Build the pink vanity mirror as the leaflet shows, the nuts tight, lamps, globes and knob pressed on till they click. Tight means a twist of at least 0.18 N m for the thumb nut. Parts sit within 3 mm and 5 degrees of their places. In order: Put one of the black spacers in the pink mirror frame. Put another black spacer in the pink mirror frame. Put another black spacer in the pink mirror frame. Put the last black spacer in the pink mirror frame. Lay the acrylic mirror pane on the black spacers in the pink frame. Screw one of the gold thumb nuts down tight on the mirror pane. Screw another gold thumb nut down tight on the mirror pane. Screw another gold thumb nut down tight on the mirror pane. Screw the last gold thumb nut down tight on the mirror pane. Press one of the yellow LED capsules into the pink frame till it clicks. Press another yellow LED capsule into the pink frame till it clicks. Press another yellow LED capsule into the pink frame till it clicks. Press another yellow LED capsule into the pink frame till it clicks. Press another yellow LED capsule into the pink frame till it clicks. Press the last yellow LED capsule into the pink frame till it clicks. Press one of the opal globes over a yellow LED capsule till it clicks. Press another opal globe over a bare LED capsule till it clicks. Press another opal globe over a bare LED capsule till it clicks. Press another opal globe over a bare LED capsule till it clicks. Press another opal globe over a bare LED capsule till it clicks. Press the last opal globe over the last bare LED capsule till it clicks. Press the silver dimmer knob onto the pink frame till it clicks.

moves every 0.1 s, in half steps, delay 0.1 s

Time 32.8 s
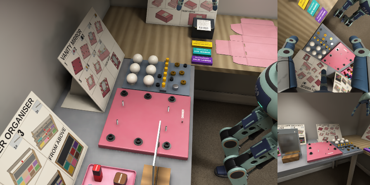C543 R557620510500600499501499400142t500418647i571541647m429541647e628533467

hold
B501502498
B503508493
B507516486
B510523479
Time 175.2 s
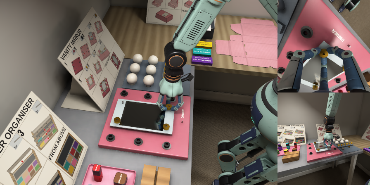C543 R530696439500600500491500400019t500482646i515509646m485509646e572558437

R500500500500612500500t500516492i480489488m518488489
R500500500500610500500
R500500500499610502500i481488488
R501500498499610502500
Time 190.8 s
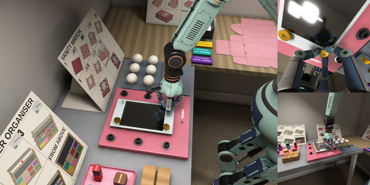C543 R530696438501600500518500598017t500484645i517502645m488512645e572558437

Rt501526484i460498474m524468473
Rt501526484i460499474m524468473
Rt501526484m524467473
Rt501523486i462496475m526471474
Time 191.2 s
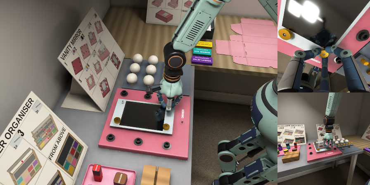C543 R530696438500600500515500599017t500484645i516504645m486511646e572558437

Rt501511495i481498492m514487491
Rt500499500i501499500m501501500
Rt500497500i503500500m499502500
Rt500496500i504502500m497502500
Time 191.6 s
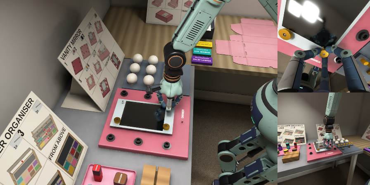C543 R530696438501600500515500599020t500483646i518504646m486512646e572558437

Rt500494500i504506500m494502500
Rt500494501i504507501m492501501
Rt500494501i504508501m491500501
Rt500495501i503508501m492500501
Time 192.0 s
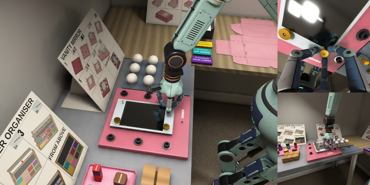C543 R530696438500600500516500599031t500477646i522509646m481514646e572558437

R500490500i502507501m494500501
R499476502t500496501i502506501m495500501
R502458511500502500500t500499500i500501500m500500501
R506444525500508500500t500501500i499498500m502500500
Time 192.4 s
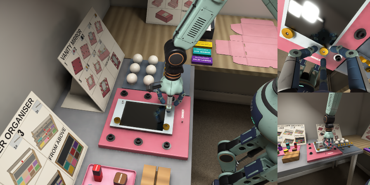C543 R530692439500600500516500599042t500472647i524517647m474513647e574556437

R509454552500514500500i499497500m503500500
R514478579500518500500i499497500m503500499
R516496593500520500500
R517502595500520500500
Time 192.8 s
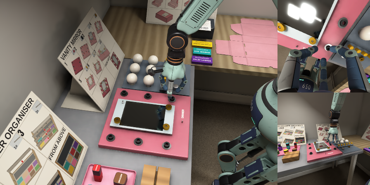C543 R533685452500600499527501596037t500474647i523514647m477513647e581551442

R519508596503520499500
R520512594503520499500
R517514595500520500500
R518516593500520500500
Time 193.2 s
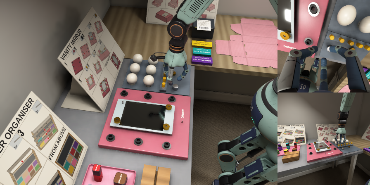C543 R537687473500600499541501591037t500474647i523513647m477513646e581552452

R518520591503522499500
R518524591503522499500
R517524584502520501500
R516526576502520501500
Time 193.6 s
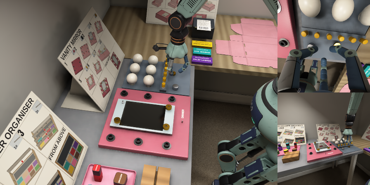C543 R541691493500600499555501583037t500474647i523513647m477513646e581556463

R510524555502518501500
R504522531502514501500
R502514513
hold
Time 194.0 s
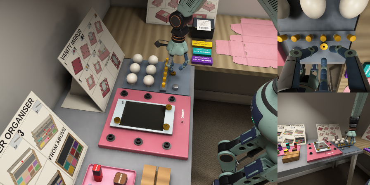C543 R543696503500600499565500576037t500474647i523513647m477513646e579561471

hold
R501518498
R503534499
R502536501
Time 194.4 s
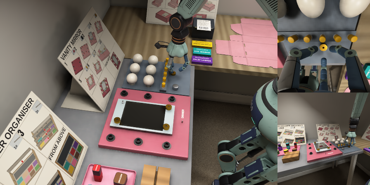C543 R543699503500600500565500576037t500474647i523513647m477513646e579563471

R500526500t500505500i496498500m504498500
R498516499
R498508499t500505500i495498500m504498500
R498502499t500505500i495497500m504498500
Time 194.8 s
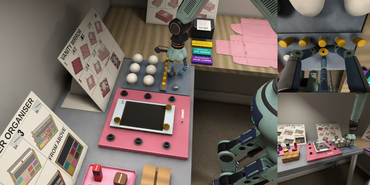C543 R543704503500600500565500576030t500478647i520512647m480512646e576567473

Rt500505500i496497500m504498500
Rt500501500i495497500m504497500
Ri500500499m504497500
Rm504497500
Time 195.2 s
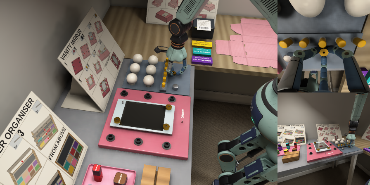C543 R543704503500600500565500576023t500480647i517510648m484509646e576567473

Rm504498500
Rt500503499i498498499m501500499
Rt500506497i493495497m504497497
R499498502t500509496i489493495m508495495
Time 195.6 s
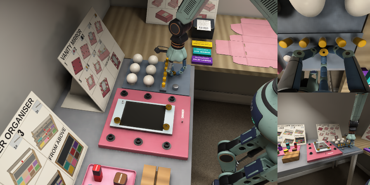C543 R543704503500600500565500576022t500480647i518511647m486508647e576567473

R500490500
R500480500500498500500t500506498i492495497m507496497
R500466500500480500500
R498452499501458498500
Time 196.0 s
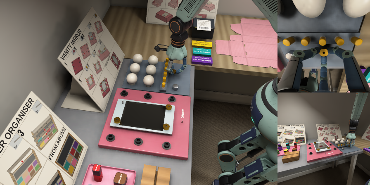C543 R543701503500600500563500578020t500481646i516510646m487508646e577565473

R494446494501434498500
R486450486500414500500
R473464474498408499500t500508497i490494496m508495496
R462476463499406497500t500509496i489493495m509495495
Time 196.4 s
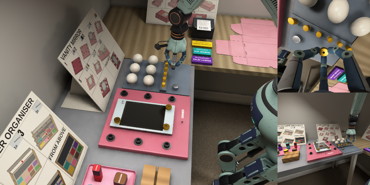C543 R541690501500600500514500599020t500481647i516510647m487508646e581559468

R457484459501404498500i489493494m510494494
R458490457500406500500
R455492459500406500500m510494495
R456494457498406499500m510495495
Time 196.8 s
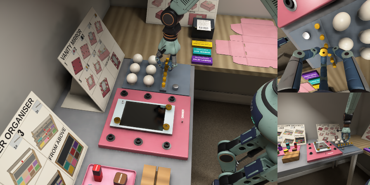C543 R531687492500600501445500583019t500481646i516510646m487507646e579558463

R456496457498406499500
R456496457500404500500
R456496457500404500500
R456498457498408499500
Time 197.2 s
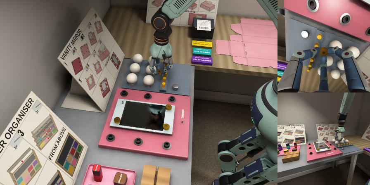C543 R522686482500600501403500525019t500481646i516510646m487508646e575559458

R456500457498406499500
R456500457500406500500
R456500457500406500500
R456500457500404500500
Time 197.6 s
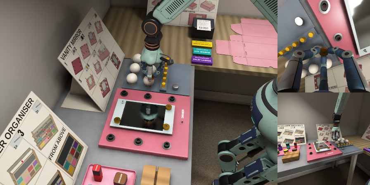C543 R512686473500600500410500456019t500481646i516510646m487508646e571562453

R455500459500404500500
R456502457500404500500
R456504457500404500500
R456504457500404500500
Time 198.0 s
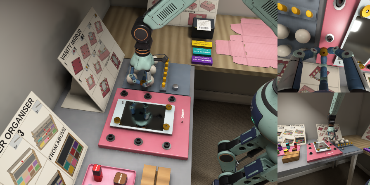C543 R502686464500600500462501408019t500481646i516510646m487508646e566566449

R456504457500404500500
R456506457500406500500
R456506457500406500500
R458508457500404500500
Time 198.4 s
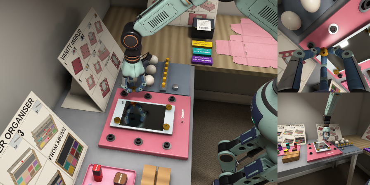C543 R492687454500600501533500405019t500481646i516510646m487508646e562572444

R462510463500406500500
R467512467498410499500
R476514477498424499500
R488512487499444502500i490492494
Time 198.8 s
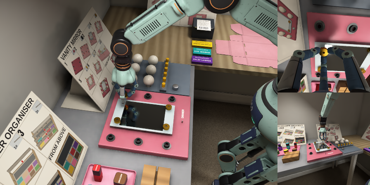C543 R484690446501600500585499448019t500481646i516510646m487508646e557579440

R495506496499472502500
hold
R500500500500498500500t500508497i491493496m508495496
R500500500t500506498i493494497m506496497
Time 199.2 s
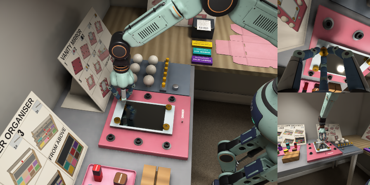C543 R483691446500600500594500465019t500481646i516510646m487508646e556581440

hold
hold
R499502502t500507497m506497497
R499506504
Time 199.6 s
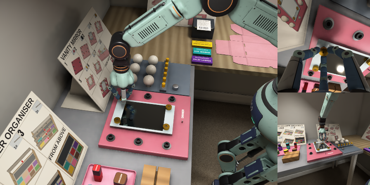C543 R483691446500600500594500465020t500480647i517509647m487507646e556581440

R499508504
R500508500
R500510500
R500510500
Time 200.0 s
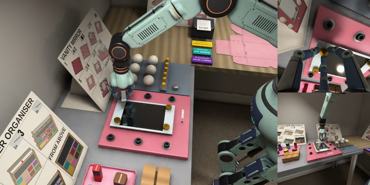C543 R483693446500600500594500465020t500481647i517510647m487508646e555582440

R500508500
R500508500i491494495m506496497
R500510500
R500508500
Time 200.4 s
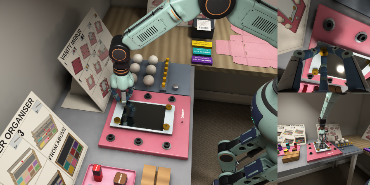C543 R483695446500600500594500465020t500481647i517510647m487508646e555583440

R500504500i492495496
Rt500507497i491494496m508495496
Ri493494497m506496497
Ri492494496m508495496
R499502502500508500500t500510496i488492494m511493494
R497502501500546500500t500515493i481488489m517490490
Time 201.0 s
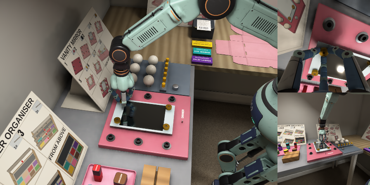C543 R483695446500600500594500465020t500481646i516510646m486508646e554583440

R497502501500588500500t500517491i479487487m520488487
R497502501500606500500i479486487
R497502501499610502500
R497502501499610502500t500516492
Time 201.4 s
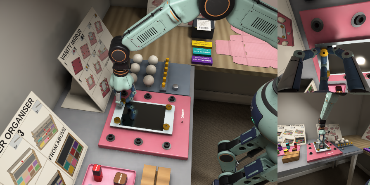C543 R483695446500600500562500421018t500482646i516510646m487507646e554584440

R499502504500612500500
R499502504500610500500
R499502502500610500500
R501502503499610502500
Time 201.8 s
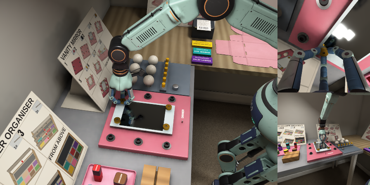C543 R482695446500600500484500401018t500482646i516510646m487507645e554584440

R501502503499610502500
R501502503500608500500
R501502503500610500500
R502502501499610502500
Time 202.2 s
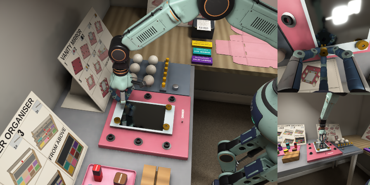C543 R482696447500600500416500446018t500482646i516510646m487507645e554584440

R502502501499608502500
R502502501500608500500
R503502499500608500500
R503502499499612502500i479487487m520490488
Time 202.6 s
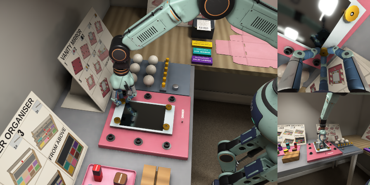C543 R483696448500600500403500525018t500482646i516510646m487507645e554584441

R503502499499612502500
R501502498499612502500
R501502498500610500500
R501502498500608500500
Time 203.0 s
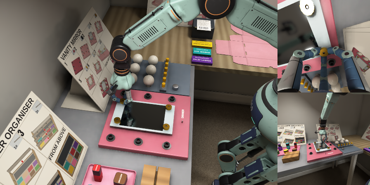C543 R484696447500600500454500589018t500482646i516510646m487508646e554583441

R499502497499612502500
R499502497501612503500
R499502497500610500500
R499502497500608500500
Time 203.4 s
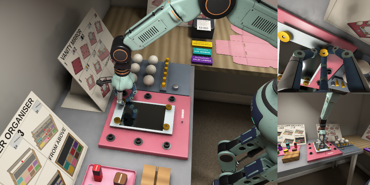C543 R484696447500600500534500594018t500482646i516510646m488508646e555583440

R497502497499610502500t500512494i484490491m515491491
R496502499499612502500t500504499i494496498m505497498
R496502499500594500500t500499500i501500500m499500500
R498504499500516500500t500497500i503502500m498502500
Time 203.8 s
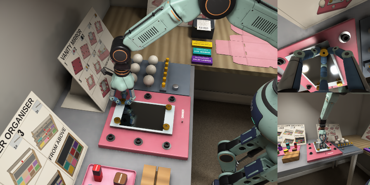C543 R484696446500600500593500538019t500482646i516510646m487508646e554583440

R497504501500436500500t500495500i504502500m497502500
R499502502500396500500t500496500
R500500500501388498500m498501500
R500500500501388498500i502501500
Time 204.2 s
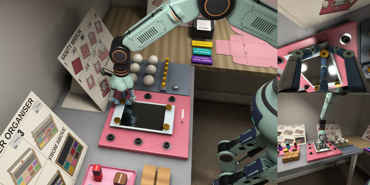C543 R483696446500600500580500560027t500477646i519512646m484510646e554584440

R498500499500390500500i500500499
R500500500500390500500
R500500500500390500500i499500500
R500500500501388498500
